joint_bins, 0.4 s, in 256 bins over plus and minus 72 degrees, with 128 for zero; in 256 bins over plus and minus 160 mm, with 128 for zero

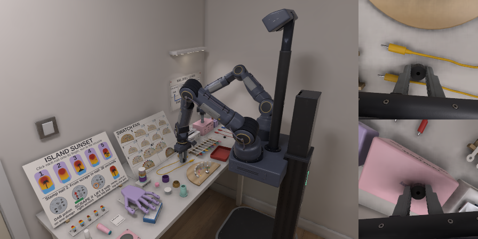R joints 12 52 17 76 -39 59 -12, 572 -228 902, 0 0 -100, -55 84 0, 24. L joints 8 48 3 106 -46 32 28, 445 215 817, -1 0 -100, 12 99 0, 25. Torso joints 557. Base. Camera -295 1213 1595, 56 -74 -37, -80 -59 -3

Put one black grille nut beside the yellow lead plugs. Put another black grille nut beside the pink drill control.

128 128 128 128 128 128 128 102 128 128 128 129 126 127 130 103 128 128 128 128
